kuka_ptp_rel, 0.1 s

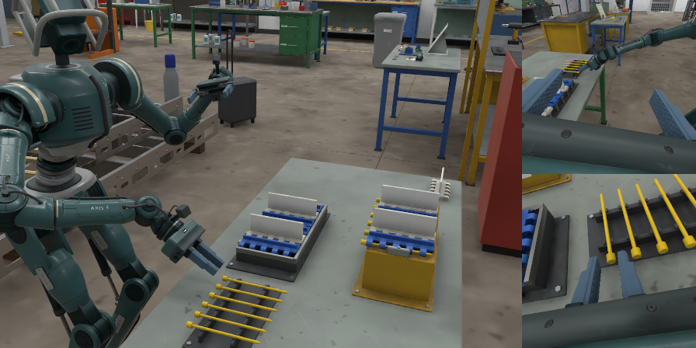R joints 53 50 -69 93 17 -45 -116, 640 -276 56, 84 0 -53, 0 -100 0, 23. L joints 17 41 24 115 -57 88 -51, 374 248 319, 18 -98 -11, -96 -16 -22, 110. Torso joints 407. Base. Camera 1089 -1216 709, -31 87 -37, 94 35 2

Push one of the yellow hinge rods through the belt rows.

R: PTP_REL {A1 -0.28, A2 -0.84, A3 -0.14, A4 -1.65, A5 -0.56, A6 1.00, A7 0.12}
